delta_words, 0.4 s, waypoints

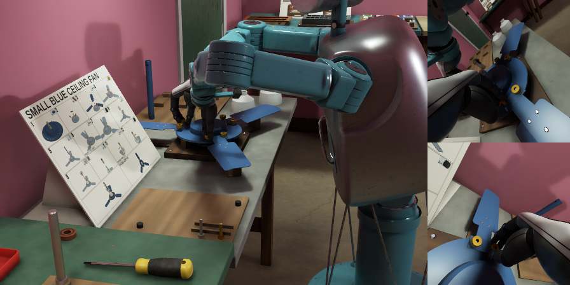R -98 541 1605, 0 100 0, -80 0 59, 11, tips 14 34 124, 24 60 125, 6 59 125. L -24 541 1478, 0 100 0, 6 0 -100, 9, tips 20 -35 124, 24 -59 125, 6 -59 124. Base. Camera 616, -1 36 93, 100 2 0

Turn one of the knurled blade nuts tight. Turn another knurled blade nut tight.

R left 1 up 1 cw 28 close 11t503514495i499495498m500495498 L right 1 up 1 away 1 cw 28 close 9t491481493i499509497m500505497 B500500500
